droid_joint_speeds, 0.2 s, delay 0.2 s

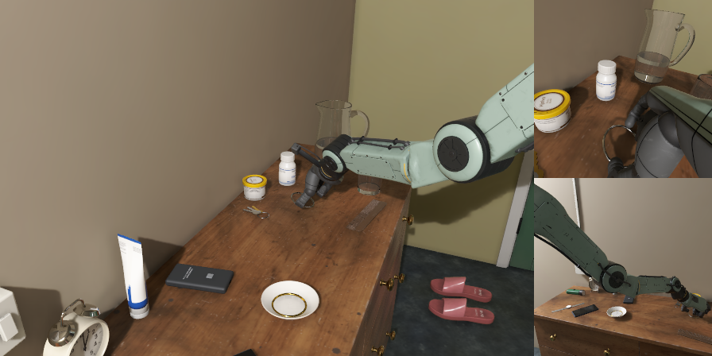R joints 35 33 43 -24 -36 75, 679 -444 22, 45 3 -89, 7 -100 0, 35, tips 21 19 135, 21 93 136, 8 52 83, -13 49 74. Torso joints 764. Camera 309 627 612, 37 -83 -42, -91 -41 0

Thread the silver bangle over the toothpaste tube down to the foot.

[0.00, -0.01, 0.02, 0.01, -0.01, -0.01, 0.83, 0.000, 0.000, 0.000, 0.000, 0.000, 0.000, 0.000, 0.000, 0.000, 0.000, 0.000, 0.000, 0.000]
